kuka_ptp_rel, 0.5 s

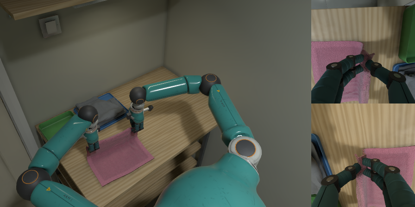R joints 117 55 -84 97 91 -81 -107, 555 -104 899, 16 -2 -99, -98 8 -16, 0, tips 0 -12 146, 12 5 147, -12 5 147. L joints 107 54 -70 94 -95 88 60, 571 114 900, 16 -1 -99, 98 -7 16, 0, tips 0 12 146, 12 -5 147, -12 -4 147. Torso joints 399. Base. Camera -142 356 1820, 57 -47 -67, -61 -79 4

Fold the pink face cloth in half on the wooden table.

R: PTP_REL {A1 0.46, A2 2.59, A3 -0.09, A4 11.00, A5 -4.85, A6 0.46, A7 9.33}
L: PTP_REL {A1 -1.35, A2 4.33, A3 0.61, A4 12.11, A5 -3.10, A6 -1.24, A7 7.90}
